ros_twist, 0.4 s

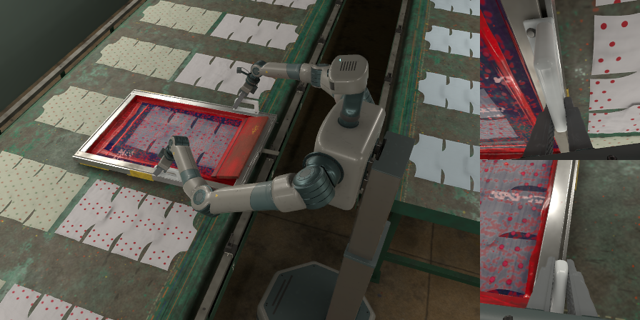R 746 -557 95, 40 17 -90, 13 -98 -12, 17. L 836 52 101, 52 0 -86, -13 99 -8, 16. Base. Camera -139 1219 1630, 31 -64 -70, -89 -45 2

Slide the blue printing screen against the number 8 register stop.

right_twist: {linear: {x: -0.006, y: -0.005, z: -0.056}, angular: {x: 0.00, y: 0.00, z: 0.00}}
right_gripper: {position: 0.000}
left_twist: {linear: {x: -0.004, y: -0.006, z: -0.057}, angular: {x: 0.00, y: 0.00, z: 0.00}}
left_gripper: {position: 0.000}
cmd_vel: {linear: {x: 0.000, y: 0.000}, angular: {z: 0.000}}
